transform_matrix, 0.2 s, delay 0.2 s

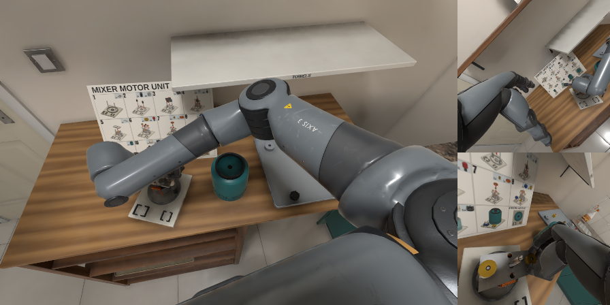R 486 42 1026, 0 0 -100, 29 -96 0, 18, tips 13 27 123, 25 63 124, 6 60 123, -13 40 62. L 388 328 1487, 0 1 -100, -94 34 0, 96, tips 17 13 122, 29 -106 123, 6 -107 125, -18 -107 121. Base. Head -20 54. Camera 117 -25 1589, 56 -20 -80, -34 -94 0
right matrix: 0.956 0.293 -0.003 0.486 0.293 -0.956 0.002 0.042 -0.002 -0.003 -1.000 1.026; gripper: 0.018; thumb: 0.013 0.027 0.123; index: 0.025 0.063 0.124; middle: 0.006 0.060 0.123; ring: -0.013 0.040 0.062
left matrix: -0.345 -0.939 0.002 0.388 -0.939 0.345 0.008 0.328 -0.009 0.001 -1.000 1.487; gripper: 0.096; thumb: 0.017 0.013 0.122; index: 0.029 -0.106 0.123; middle: 0.006 -0.107 0.125; ring: -0.018 -0.107 0.121
base: 0.000 0.000 0.000
head: -0.343 0.935

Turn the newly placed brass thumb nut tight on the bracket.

right matrix: 0.799 0.601 0.003 0.490 0.601 -0.799 -0.004 0.044 0.000 0.005 -1.000 1.029; gripper: 0.030; thumb: 0.015 0.020 0.123; index: 0.026 0.072 0.124; middle: 0.006 0.070 0.123; ring: -0.013 0.040 0.064
left matrix: -0.345 -0.939 0.001 0.390 -0.939 0.345 0.007 0.328 -0.007 0.001 -1.000 1.486
